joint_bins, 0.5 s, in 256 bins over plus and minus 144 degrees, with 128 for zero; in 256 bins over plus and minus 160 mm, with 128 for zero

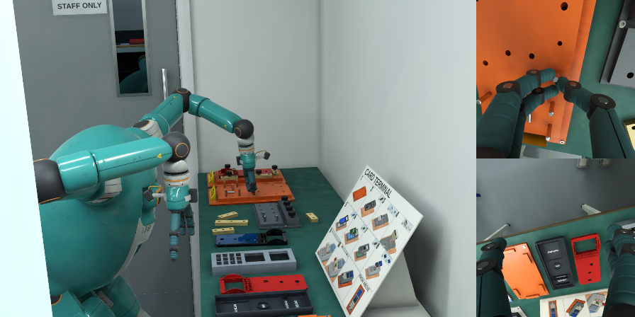R joints 121 120 -79 134 114 -93 -49, 326 -368 171, 0 1 -100, 0 100 1, 126, tips 0 -75 146, 12 74 147, -12 74 147. L joints 131 109 -116 121 -92 73 -39, 417 436 52, 8 13 -99, 25 -96 -11, 0, tips 0 8 145, 12 -8 147, -12 -3 144. Torso joints 384. Base. Camera 640 -1674 720, -12 96 -25, 99 12 -4

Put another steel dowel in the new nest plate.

128 128 128 128 128 128 128 255 128 128 128 128 128 128 128 128 128 128 128 128 128 128 128 128 0 128 128 128 128 128 128 128 128 128 128 128 128 128
